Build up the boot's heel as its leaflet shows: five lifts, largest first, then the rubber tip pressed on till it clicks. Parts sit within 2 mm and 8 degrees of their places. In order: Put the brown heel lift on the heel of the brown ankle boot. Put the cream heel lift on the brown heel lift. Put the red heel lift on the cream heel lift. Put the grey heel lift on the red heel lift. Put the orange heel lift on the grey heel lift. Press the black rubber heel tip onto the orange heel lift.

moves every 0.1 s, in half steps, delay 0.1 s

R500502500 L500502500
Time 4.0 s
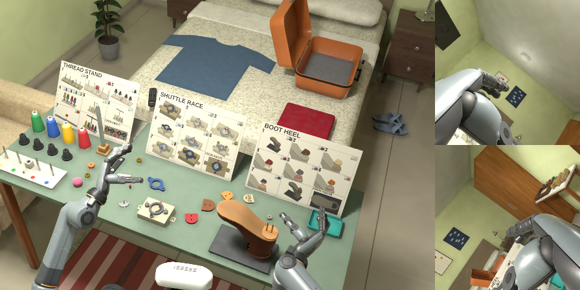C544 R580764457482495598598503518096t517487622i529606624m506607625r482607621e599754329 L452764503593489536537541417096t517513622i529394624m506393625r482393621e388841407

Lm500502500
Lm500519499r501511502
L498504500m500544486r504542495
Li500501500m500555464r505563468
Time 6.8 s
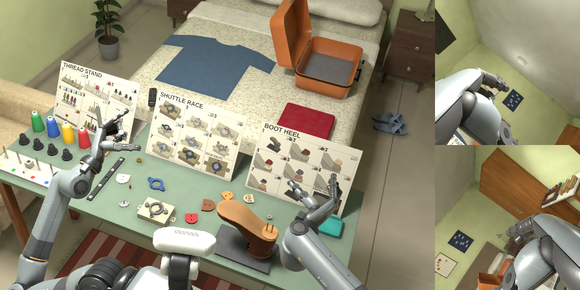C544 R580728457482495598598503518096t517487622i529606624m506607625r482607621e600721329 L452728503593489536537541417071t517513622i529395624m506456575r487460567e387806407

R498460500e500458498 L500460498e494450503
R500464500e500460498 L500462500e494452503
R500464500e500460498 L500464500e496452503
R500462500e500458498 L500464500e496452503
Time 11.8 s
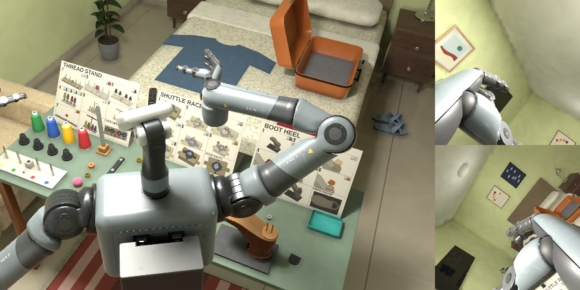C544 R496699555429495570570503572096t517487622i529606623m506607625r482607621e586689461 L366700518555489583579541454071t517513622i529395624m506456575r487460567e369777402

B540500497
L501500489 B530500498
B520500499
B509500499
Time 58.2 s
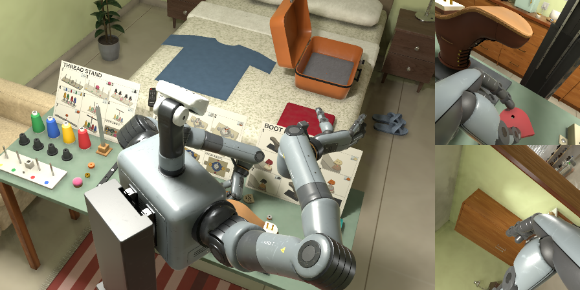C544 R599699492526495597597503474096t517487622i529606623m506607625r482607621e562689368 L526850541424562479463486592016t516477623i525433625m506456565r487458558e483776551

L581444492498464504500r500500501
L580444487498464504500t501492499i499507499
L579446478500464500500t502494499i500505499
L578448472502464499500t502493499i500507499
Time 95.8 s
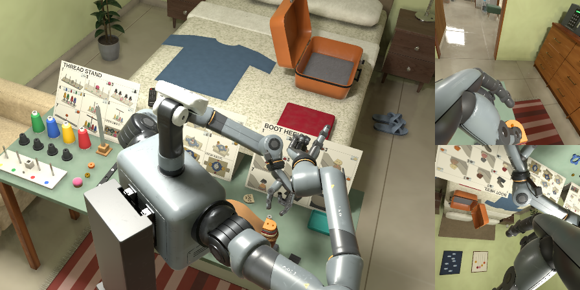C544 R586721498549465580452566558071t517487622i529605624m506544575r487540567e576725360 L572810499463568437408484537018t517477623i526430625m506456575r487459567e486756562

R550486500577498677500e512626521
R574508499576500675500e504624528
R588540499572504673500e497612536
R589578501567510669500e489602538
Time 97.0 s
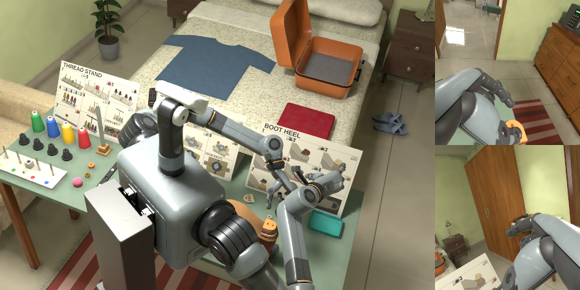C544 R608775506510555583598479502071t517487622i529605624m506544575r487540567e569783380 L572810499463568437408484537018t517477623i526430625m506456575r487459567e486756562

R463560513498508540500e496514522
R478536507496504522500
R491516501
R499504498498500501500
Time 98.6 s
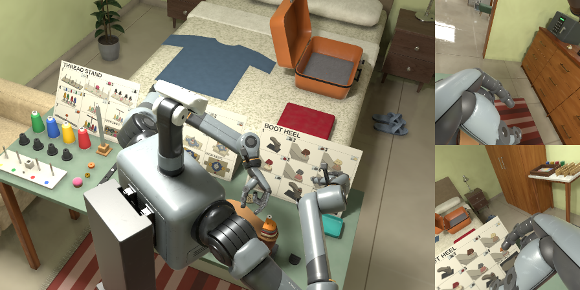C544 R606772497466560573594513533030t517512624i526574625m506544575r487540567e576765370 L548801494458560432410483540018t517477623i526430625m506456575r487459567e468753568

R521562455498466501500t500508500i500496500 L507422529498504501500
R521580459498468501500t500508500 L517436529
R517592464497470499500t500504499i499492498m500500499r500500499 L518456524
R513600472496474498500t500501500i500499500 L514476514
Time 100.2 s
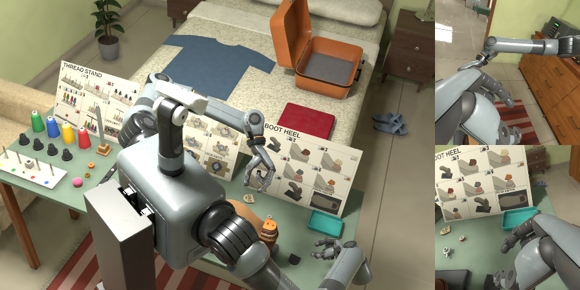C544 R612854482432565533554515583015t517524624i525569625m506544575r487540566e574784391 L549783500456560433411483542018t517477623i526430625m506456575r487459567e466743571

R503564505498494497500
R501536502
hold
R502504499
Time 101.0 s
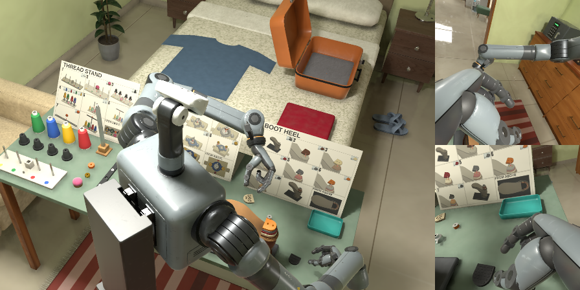C544 R613862483432567530552515584015t517524624i525569625m506544575r487540566e574786398 L550783500456560432411483542018t517477623i526430625m506456575r487459567e466743571

R502504499
hold
R502504499
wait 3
R484510508
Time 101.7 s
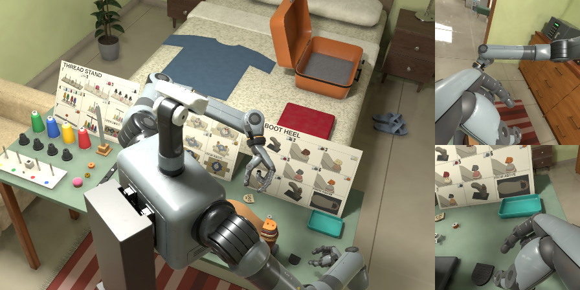C544 R613862483432567530552515584015t517524624i525569625m506544575r487540566e574786398 L550783500456560432411483542018t517477623i526430625m506456575r487459567e466743571

R465518516
R450526522500502500500
R445530525e482512483
R456536520502502499500e486512493
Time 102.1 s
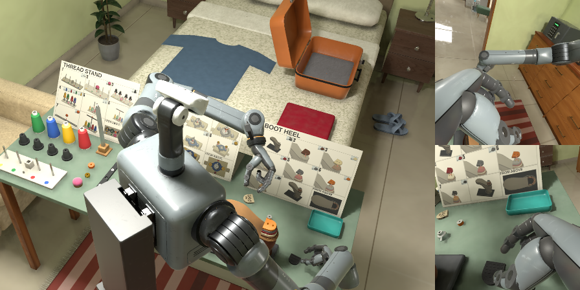C544 R603867487432567530553515584015t517524624i525569625m506544575r487540566e570789397 L549783500456560433411483542018t517477623i526430625m506456575r487459567e466743571

R474536512
R489524505
hold
hold
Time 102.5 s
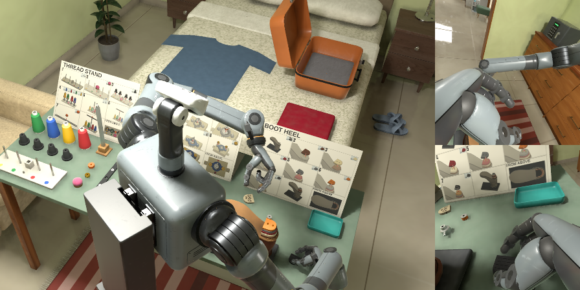C544 R600872489433567531553514584015t517524624i525569625m506544575r487540566e568791398 L550783500456559432411483542018t517477623i526430625m506456575r487459567e466743571

hold
R502508499
R502514499
R500516500
R501514502
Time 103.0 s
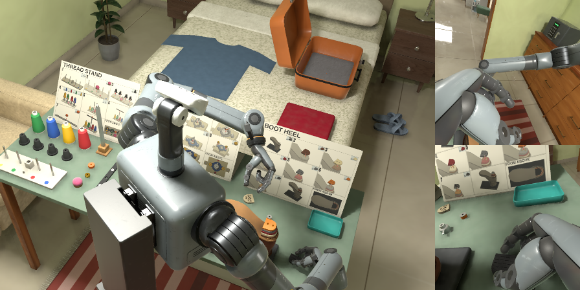C544 R600873488433567531553514583015t517524624i525569625m506544575r487540566e568791399 L549783500456560433411483542018t517477623i526430625m506456575r487459567e466743571

hold
R502506499t499500500
hold
hold
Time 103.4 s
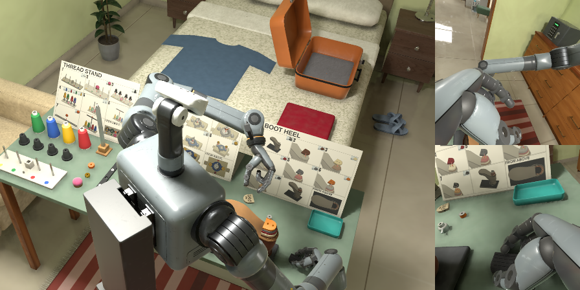C544 R600874489432567532553514584016t518524624i525568625m506544575r487540566e568792400 L549783500456560433411483542018t517477623i526430625m506456575r487459567e466743571

Rt499506500i499495500
hold
Ri499495500
Rt499508499i499493499
Ri500498499
Rt499507499
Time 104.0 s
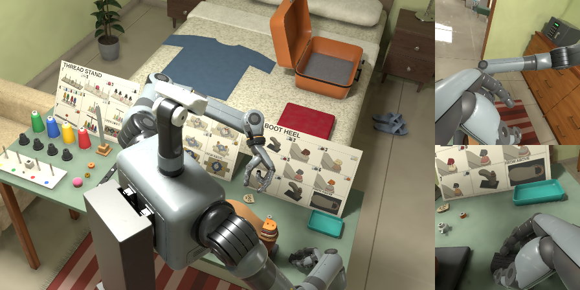C544 R600874489432567532553514584010t518528624i525565626m506544575r487540566e568792401 L549783500456560433411483542018t517477623i526430625m506456575r487459567e466743571

Rt499502499i500497499
Rt499507498i499492498m500500499
Rt500512497i499487497m500500497r500500497
Rt500515496i499484495
Rm500500497r500500497
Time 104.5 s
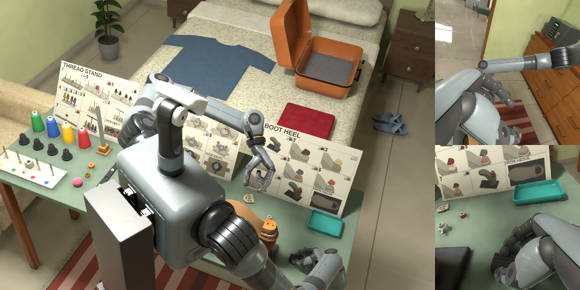C544 R600874489432567532553514584009t518528624i525565625m506544573r487540565e568792401 L549783500456560433411483542018t517477623i526430625m506456575r487459567e466743571

Rm500500497r500500497
Rm500500497r500500497
Rm500500497r500500497
hold
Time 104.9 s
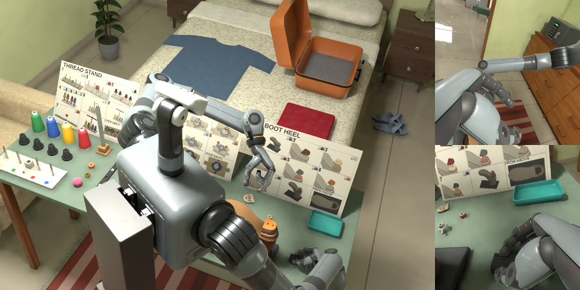C544 R600874489432567532553514584009t518528624i525564625m506544570r487540561e568792400 L549783500456560433411483542018t517477623i526430625m506456575r487459567e466743571

R501496497m500500497r500501497
R500474500
R506448508500494500500t502513497i499487496m500500497 L500502500
R512434518501482502500t503511497i499488496m500500497r500501499
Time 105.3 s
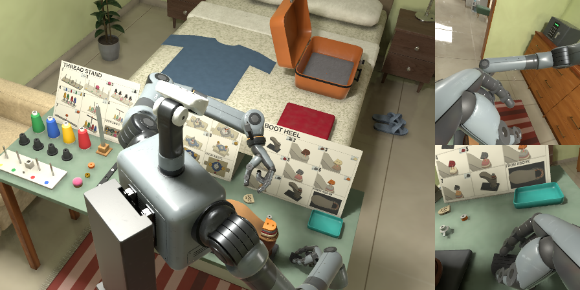C544 R600870489432567531553514584009t515529624i525564625m506544567r487541558e568791398 L550783500456559432411483542018t517477623i526430625m506456575r487459567e466743571

R516430528502472506500t503513497i499487496
R517434532502466506500t503514496i499486495m500501498r500501499
R512438535502462506500t503513497i499487496r500501499
R504438535500460507500t503514496i499486495
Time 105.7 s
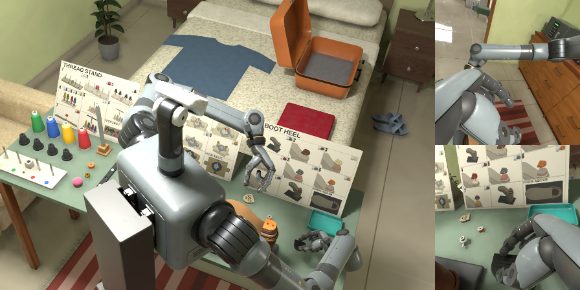C544 R603854494425564517533515593009t515529624i525564625m506544564r487542557e575786403 L549783500456560433411483542018t517477623i526430625m506456575r487459567e466743571

R496436534500460507500t503513497i499487496
R489436531500462507500t503514496i499486495
R484440530499462506500t503515496i499485495
R481444529498462504500
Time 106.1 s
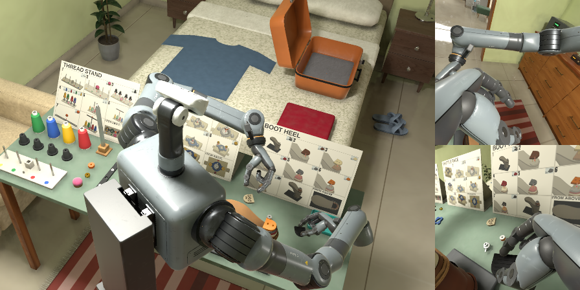C544 R601840500420560494505515599009t515529624i525564625m506545563r486543556e582779418 L549783500456560433411483542018t517477623i526430625m506456575r487459567e466743571

R478446529499462503500t503513497i499487496
R474448527499462503500t503511497i499489496
R469452523500462500500t503510498i499490497
R466456521501460497500t503507498i499493498m500500501r500500501
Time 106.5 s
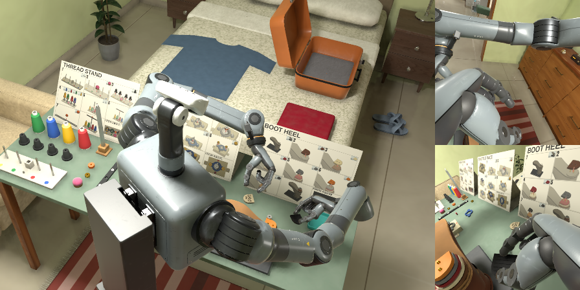C544 R596828505424558472476516596009t514529624i525564625m506545563r486543556e584772432 L550783500456560433411483542018t517477623i526430625m506456575r487459567e466743571

R466462518501460497500t503509498i499491498e499466546
R465468516502462496500t502507498i499493498e499470539
R463472513504464495500m500500501
R462478508506464494500t502507498r500499501
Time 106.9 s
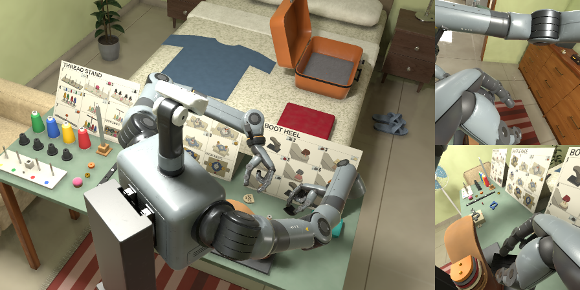C544 R589820508437561452450515585009t515529624i525564625m506545564r486543557e584766442 L549783500456560432411483542018t517477623i526430625m506456575r487459567e466743571

R463482506507462493500t502508498i499492497m500500501
R462486504509462492500i499493498
R462490501509464492500
R462496497512466492500m500500501
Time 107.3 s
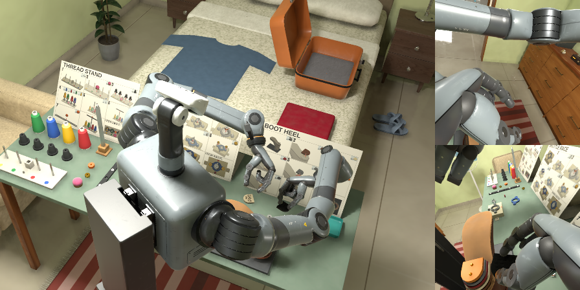C544 R581816509455567441429514569010t515528624i525564625m506545565r487542558e583765445 L549783500456559432411483542018t517477623i526430625m506456575r487459567e466743571

R462500494513466494500e509494492
R464502493514466493500e512488489
R469504494513470494500i499492498e506494491
R474506493511478495500e505502489
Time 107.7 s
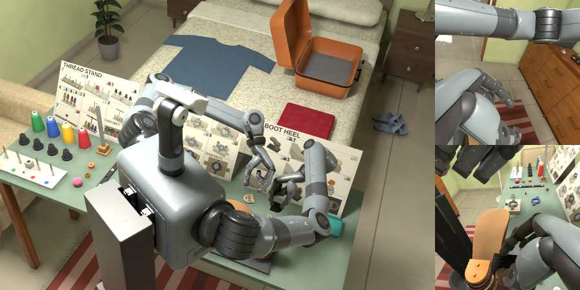C544 R574815508475575439415513550010t515529624i525564625m506545566r487542558e583765444 L549783500456559432411483542018t517477623i526430625m506456575r487459567e466743571

R482506495508486497500
hold
hold
hold
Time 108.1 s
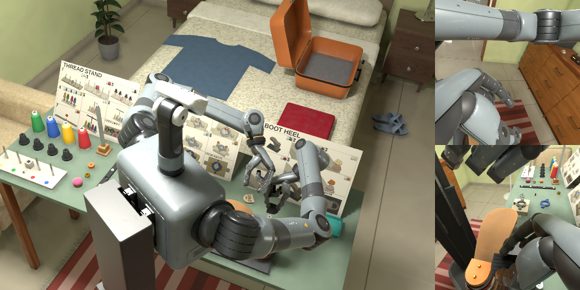C544 R572816507482578441411512543009t515529624i525564625m506545566r487542558e584766443 L549783500456559432411483542018t517477623i526430625m506456575r487459567e466743571

hold
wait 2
R498500501
hold
hold
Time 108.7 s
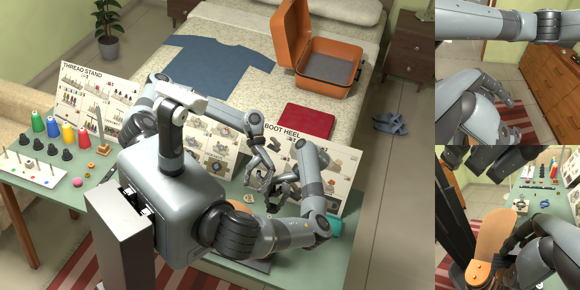C544 R571816507482578441411512543009t515529624i525564625m506545566r487542558e584766443 L549783500456560432411483542018t517477623i526430625m506456575r487459567e466743571

hold
R496508479500504500500
R491514458500508500500
R488518443501512502500
R488518443501512502500
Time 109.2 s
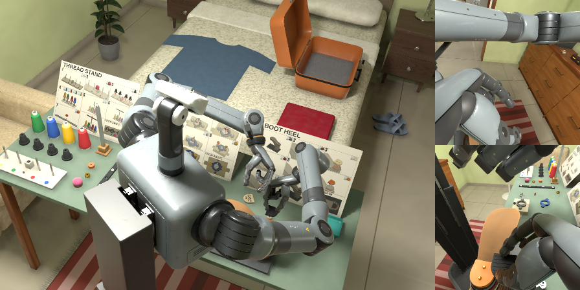C544 R570817503480578441412512546009t515529624i525564625m506545566r487542558e585768437 L549783501456559432411483542018t517477623i526430625m506456575r487459567e466743571

R491520461498508501500
R494520484498504501500t502510498i499490497m500500499
R498518497t502508498i499492497r500501499
R501514502i499492498
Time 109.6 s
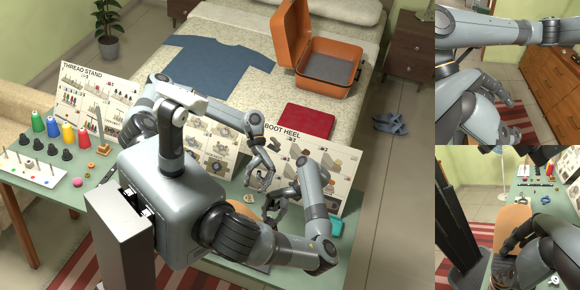C544 R568821494476578443415512551009t515529624i525564625m506545566r487542558e586772426 L550783500456560433411483542018t517477623i526430625m506456575r487459567e466743571

R500512500t501509498i499491497
Rt501511498i499490497m500500499
Rt501512497i499489496
Rt502514497i499488496m500500499
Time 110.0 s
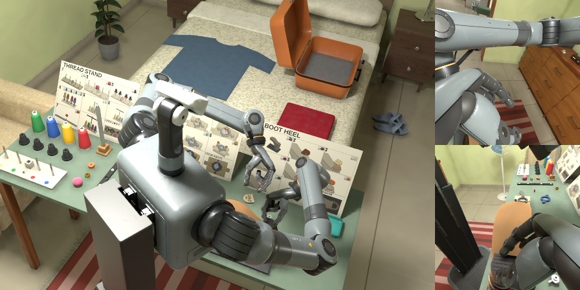C544 R569822495476578443415512552010t516528624i525563625m506545565r486543557e586772426 L549783500456559432411483542018t517477623i526430625m506456575r487459567e466743571

Rt502516496i499486495
R499508498r500500499
R499510498
R500514500
R500516500
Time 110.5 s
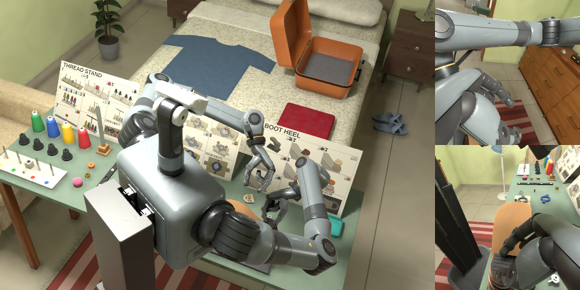C544 R569822495476578443415512551010t516528624i525563625m506545564r486543556e586772427 L549783500456560433411483542018t517477623i526430625m506456575r487459567e466743571

hold
hold
R500510500
R499506498
R501500497
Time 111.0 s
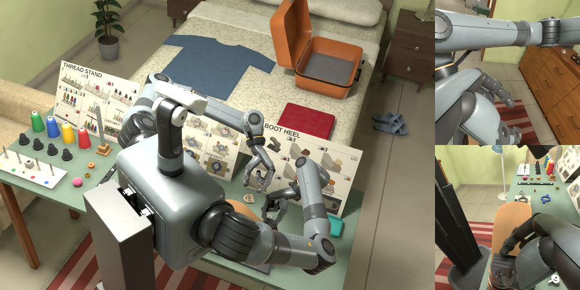C544 R569822495476578442415512551010t516528624i525563625m506545564r486543556e586772427 L549783500456560433411483542018t517477623i526430625m506456575r487459567e466743571

R499496498
hold
hold
hold
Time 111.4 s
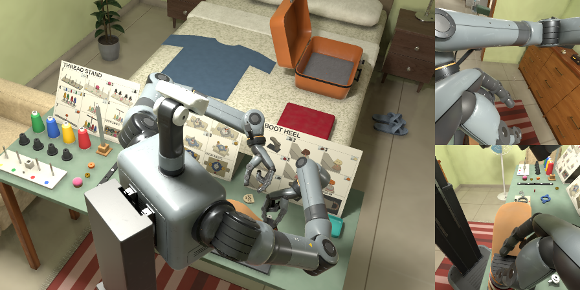C544 R569822495476578442415512552010t515528624i525564625m506545564r486543556e586772426 L550783501456559432411483542018t517477623i526430625m506456575r487459567e466743571

hold
Rt503515496
Rt502511497i499490497m500500502r500499502
Rt502502499i500498499m500499507r500499505
Rt502497500i501504500r500498509
Rt502496500i500505500m500500506r500498508
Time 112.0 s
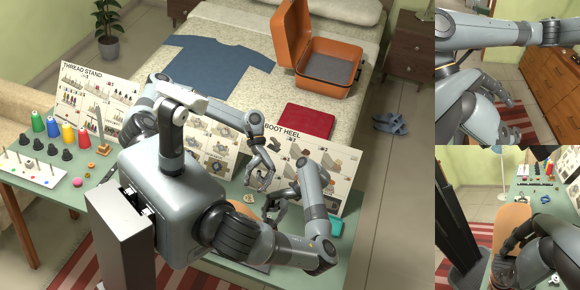C544 R569822495476578443415512552010t515528624i525564625m506544567r487542558e586772426 L550783500456559432411483542018t517477623i526430625m506456575r487459567e466743571

R500502500t502496500m500500505r500499505
Rt500498500m500500504r500500502
hold
hold
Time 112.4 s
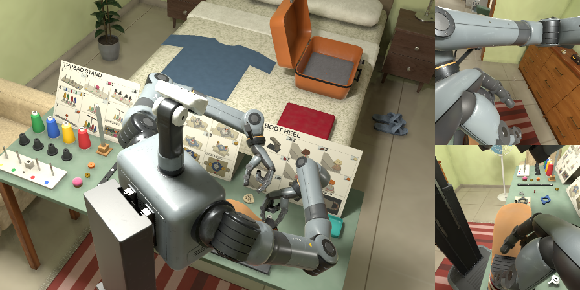C544 R568821495476578443415512551016t517524624i525568625m506544574r487540566e586772426 L549783500456560432411483542018t517477623i526430625m506456575r487459567e466743571

R500500500
R500496500
hold
hold
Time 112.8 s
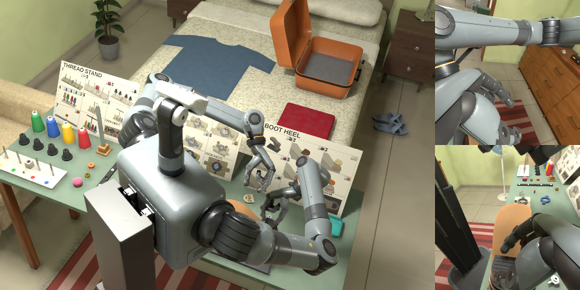C544 R569821495476578443415512551016t517524624i525569625m506544575r487540566e586772426 L549783500456560432411483542018t517477623i526430625m506456575r487459567e466743571

hold
R499484491497500502500t500496500i500504500
R497464478491500504500t500490500i501510500e514480486
R494452456481500508500t500485500i501515500e527462475
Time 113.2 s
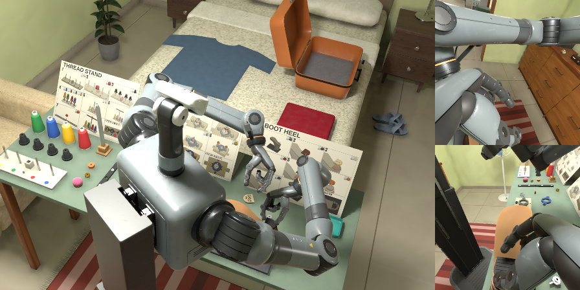C544 R568818493475577441415512551019t517522624i526571625m506544575r487540566e587771426 L549783501456559432411483542018t517477623i526430625m506456575r487459567e466743571

R487446437472500512500t500486500i501514500e533450466
R476436435472502512500e532448462
R466428446476502511500e523458463
R465436466481500508500
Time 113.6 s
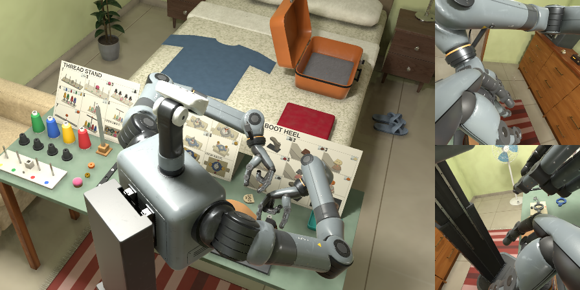C544 R564804481470564429414515549041t517507624i527586625m506544575r487540566e593762419 L550783500456559432411483542018t517477623i526430625m506456575r487459567e466743571

R472450483489500505500
R482472495
R493490500
R498500501498500501500
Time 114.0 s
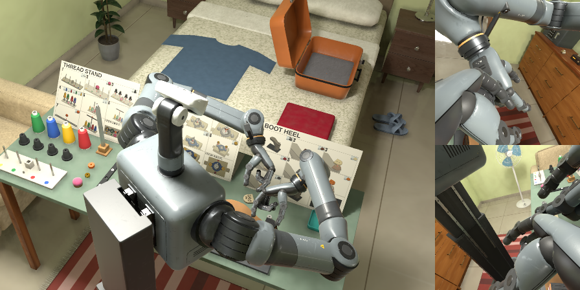C544 R559795477468558425414515549042t517506624i527587625m506544575r487540566e594759415 L549783501457560432411483542016t517477623i525433625m506456575r487459567e466743571

Li501496500
hold
Li501495500
Li501494501
Ri500500499
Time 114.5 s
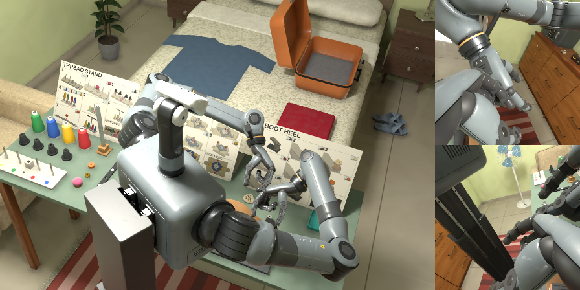C544 R560795477468558425414515549043t517506624i527587625m506544575r487540566e594759415 L549783501457560432411483542016t517477623i525433624m506456575r487459567e466743571

Li501494501
hold
Li501494501
hold
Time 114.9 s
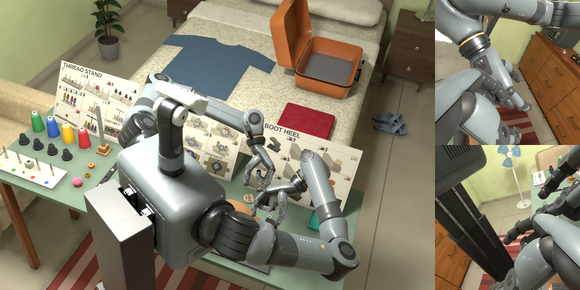C544 R560795477468558425414515549042t517506624i527586624m506544575r487540566e594759415 L549783501457560432411483542017t517477623i525432625m506456575r487459567e466743571

hold
Ri500500501 Li501494501
hold
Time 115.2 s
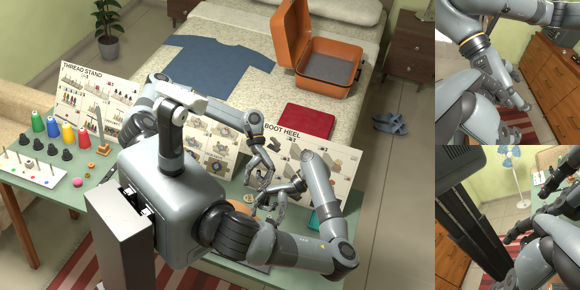C544 R560795477468558425414515549043t517506624i527587624m506544575r487540566e594759415 L549783501457560432411483542017t517477623i526431625m506456575r487459567e466743571

Ri500499501
hold
hold
hold
hold
hold
hold
Ri500500499
hold
hold
hold
hold
hold
hold
Ri500501501 Li501495500
hold
hold
hold
Ri500499500
hold
hold
hold
hold
Ri500499499
hold
Li501494500
Li501494501
Ri500501500
hold
hold
Ri500500501
hold
hold
hold
hold
hold
hold
hold
hold
hold
Ri500500499
hold
hold
hold
hold
Li501495500
hold
Ri500500501
hold
hold
hold
hold
hold
Ri500499500
hold
hold
hold
hold
hold
Ri500500499 Li501495501
hold
hold
hold
hold
hold
hold
Ri500501501
hold
hold
hold
Ri500499500
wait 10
Ri500499499
hold
hold
hold
hold
Ri500500501
Ri500501501
hold
hold
hold
hold
hold
hold
Ri500499500
hold
hold
hold
hold
hold
hold
Ri500500499
hold
hold
hold
hold
Ri500500501
hold
Ri500500501
hold
hold
hold
hold
hold
hold
Ri500500499
hold
hold
hold
hold
hold
hold
hold
Ri500500501
hold
hold
hold
hold
hold
hold
hold
hold
hold
Ri500499499
Li501496500
done
